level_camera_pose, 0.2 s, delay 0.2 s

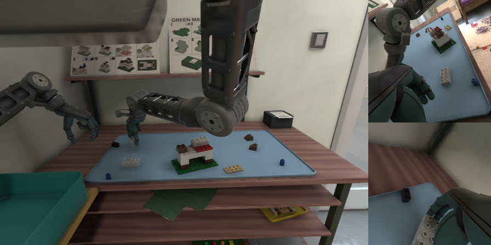R -232 346 756, 0 100 0, -48 0 88, 59, tips 15 10 124, 24 84 126, 7 84 125, -10 40 59. L -373 272 613, 0 100 0, -93 0 -36, 43, tips 15 -18 124, 24 -76 125, 7 -76 125, -10 -40 66. Base. Camera 399, -1 34 94, 100 3 0
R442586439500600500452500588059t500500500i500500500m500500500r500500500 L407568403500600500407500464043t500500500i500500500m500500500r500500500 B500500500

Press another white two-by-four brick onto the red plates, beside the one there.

R460575430500600501490500600044t501514499i500493500m500492499r500501498 Li499500500
